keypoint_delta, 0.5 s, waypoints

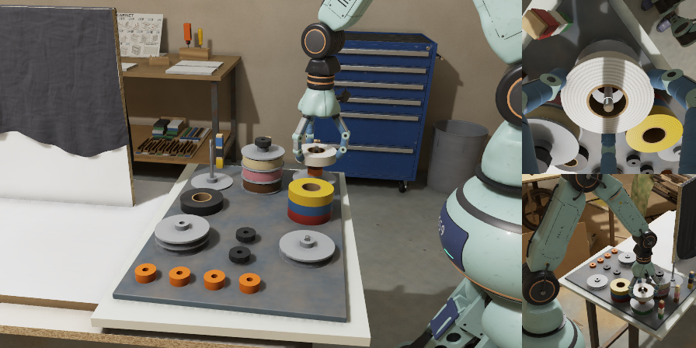R 136 386 1010, 1 100 -1, 20 -1 -98, 87, tips 0 -54 147, 44 25 146, -44 25 146. Base. Camera 554, 1 41 91, 100 -2 0

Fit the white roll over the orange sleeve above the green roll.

R501512499502500486496501515t500513499i482490497m518490497 B500500500
